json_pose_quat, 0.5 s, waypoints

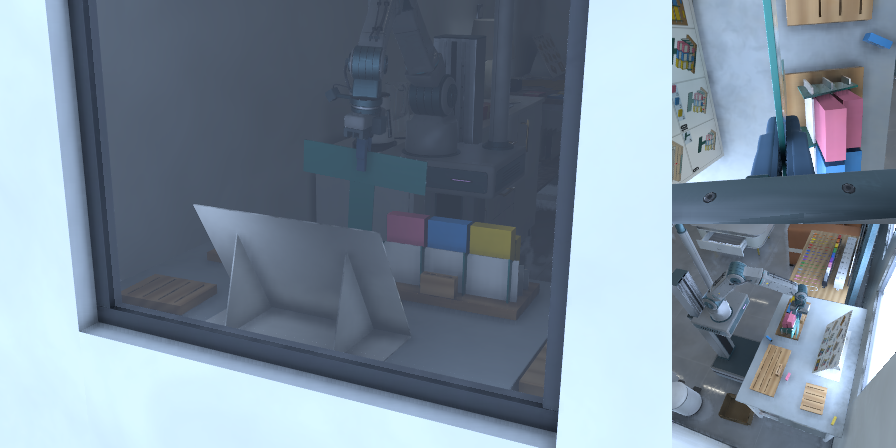R 621 64 1086, -5 -8 -100, -100 0 5, 4. Base. Camera 2274 880 1507, -84 -45 -29, -47 88 -1
{"arm": {"position": [0.621, 0.064, 1.086], "rotation": [0.044, 0.705, -0.707, 0.010], "gripper": 0.004}, "base": [0.000, 0.000, 0.000]}

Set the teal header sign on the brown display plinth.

{"arm": {"position": [0.613, 0.261, 1.069], "rotation": [0.070, 0.708, -0.703, 0.015], "gripper": 0.000}}
